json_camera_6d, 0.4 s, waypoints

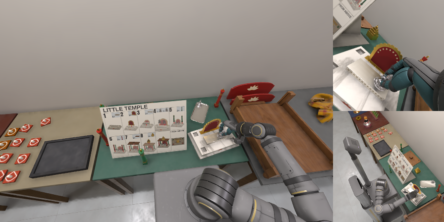R 299 115 718, -14 61 78, -35 -77 54, 4, tips 13 29 105, 18 46 106, 4 45 105. Base. Camera 712, 0 -63 -78
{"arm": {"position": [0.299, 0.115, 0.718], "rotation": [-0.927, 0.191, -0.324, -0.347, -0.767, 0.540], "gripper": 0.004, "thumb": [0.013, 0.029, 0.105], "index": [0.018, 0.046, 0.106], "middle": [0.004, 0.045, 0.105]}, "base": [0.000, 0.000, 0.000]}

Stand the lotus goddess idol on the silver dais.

{"arm": {"position": [0.299, 0.116, 0.719], "rotation": [-0.927, 0.192, -0.323, -0.347, -0.767, 0.540], "gripper": 0.000, "thumb": [0.015, 0.039, 0.102], "index": [0.017, 0.038, 0.103], "middle": [0.004, 0.041, 0.104]}, "base": [0.000, 0.000, 0.000]}
